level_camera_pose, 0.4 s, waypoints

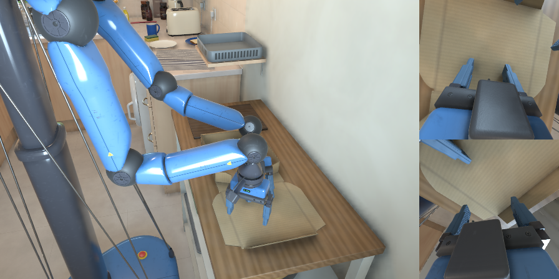R 101 657 624, 1 100 0, 91 -1 -41, 94. L 152 696 736, 12 83 -54, -98 0 -22, 67. Base. Camera 717, -1 54 84, 100 1 0
R525664406501600500591499459094 L538674434512583446402500478067 B500500500

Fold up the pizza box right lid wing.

R517668409503600500600497504094 L538678434512584447402500478067
